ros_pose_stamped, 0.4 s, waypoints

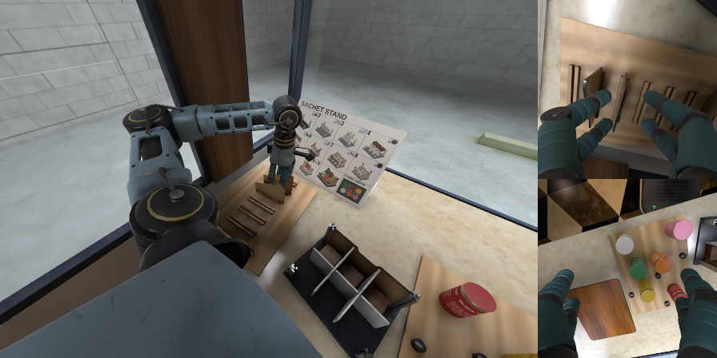R 342 -328 334, 0 0 -100, 0 100 0, 112, tips 19 -66 131, 19 66 131, -19 66 131, -19 -66 131. L 374 388 151, 0 0 -100, -85 -53 1, 33, tips 19 25 131, 19 -25 131, -19 -25 131, -19 25 131. Base. Head 55 45. Camera 98 67 567, 40 58 -71, 82 -57 0
right_pose: {position: {x: 0.3423, y: -0.3282, z: 0.3337}, orientation: {x: 0.000, y: -1.000, z: -0.001, w: 0.001}}
right_gripper: {position: 0.1117}
right_thumb: {thumb_x: 0.0186, thumb_y: -0.0659, thumb_z: 0.1312}
right_index: {index_x: 0.0186, index_y: 0.0657, index_z: 0.1312}
right_middle: {middle_x: -0.0186, middle_y: 0.0657, middle_z: 0.1312}
right_ring: {ring_x: -0.0186, ring_y: -0.0657, ring_z: 0.1312}
left_pose: {position: {x: 0.3736, y: 0.3878, z: 0.1509}, orientation: {x: 0.874, y: -0.485, z: -0.001, w: 0.003}}
left_gripper: {position: 0.0333}
left_thumb: {thumb_x: 0.0186, thumb_y: 0.0248, thumb_z: 0.1309}
left_index: {index_x: 0.0186, index_y: -0.0247, index_z: 0.1311}
left_middle: {middle_x: -0.0186, middle_y: -0.0248, middle_z: 0.1313}
left_ring: {ring_x: -0.0186, ring_y: 0.0249, ring_z: 0.1311}
base: {forward: 0.0000, left: 0.0000, turn_left: 0.000}
head: {pan: 0.961, tilt: 0.786}

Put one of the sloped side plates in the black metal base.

right_pose: {position: {x: 0.3424, y: -0.3283, z: 0.3337}, orientation: {x: 0.000, y: -1.000, z: 0.000, w: 0.001}}
left_pose: {position: {x: 0.3710, y: 0.4089, z: 0.1295}, orientation: {x: 0.814, y: -0.582, z: -0.001, w: -0.001}}
left_gripper: {position: 0.0336}
left_thumb: {thumb_x: 0.0186, thumb_y: 0.0250, thumb_z: 0.1310}
left_index: {index_x: 0.0186, index_y: -0.0250, index_z: 0.1312}
left_middle: {middle_x: -0.0186, middle_y: -0.0250, middle_z: 0.1313}
left_ring: {ring_x: -0.0186, ring_y: 0.0251, ring_z: 0.1315}
base: {forward: 0.0000, left: -0.0001, turn_left: 0.000}
